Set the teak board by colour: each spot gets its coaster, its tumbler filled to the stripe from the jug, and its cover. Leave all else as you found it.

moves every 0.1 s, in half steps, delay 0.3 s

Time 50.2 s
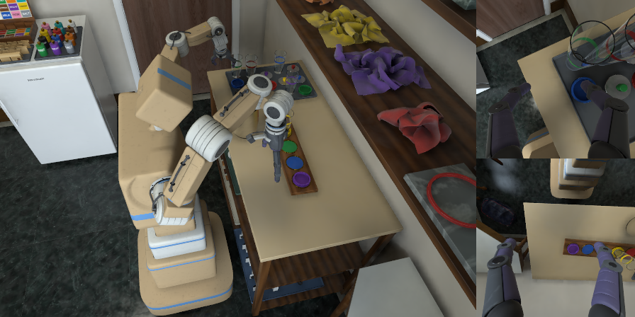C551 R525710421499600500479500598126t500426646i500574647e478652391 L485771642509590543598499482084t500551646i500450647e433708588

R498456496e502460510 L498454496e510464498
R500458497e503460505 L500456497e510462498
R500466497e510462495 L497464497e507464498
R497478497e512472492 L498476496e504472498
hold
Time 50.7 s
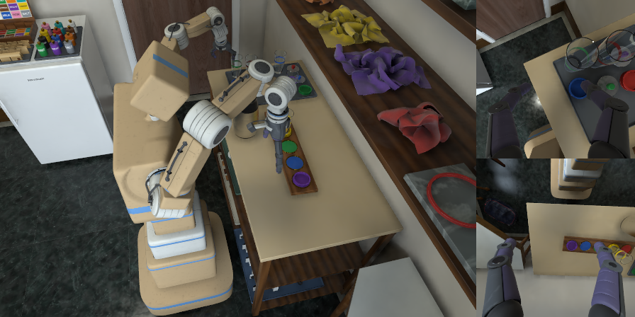C551 R525699421499600500480500598126t500426646i500574647e477641391 L485759641508590543598500482084t500551646i500450647e434698587

hold
R497500497
hold
hold
B499502497
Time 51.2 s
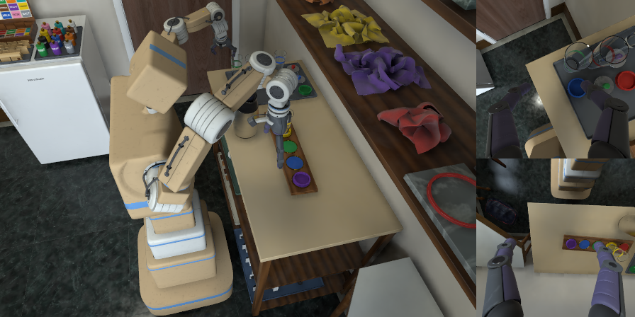C551 R525694421499600500480500598126t500426646i500574647e479635389 L486755641508590543598500482084t500551646i500450647e434692587

B496507488
R497498497 B491515474
B485524459
B481532447
B478538438
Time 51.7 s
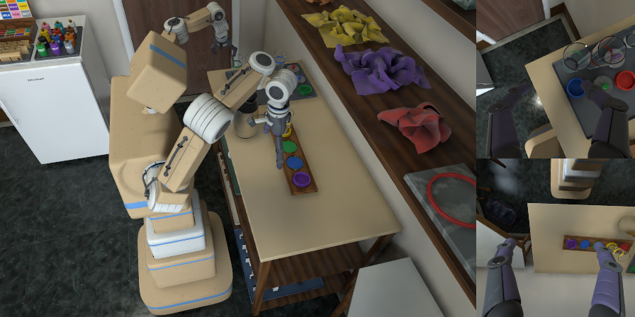C551 R524694420499600500481499598126t500426646i500574647e477635390 L487755641509590543598500480084t500551646i500450647e435692588

B476543430
B475546424
B475545426
B476544428
B478539436
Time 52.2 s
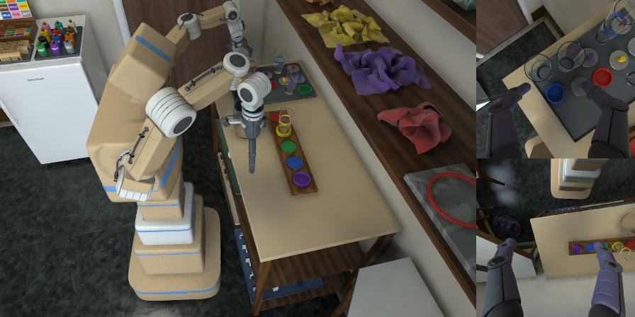C551 R505694417499600500500500600126t500426646i500574647e453635396 L512755641517590540592500461084t500551646i500450647e450693599

B481534444
B484527455
B489518469
B495509485
hold
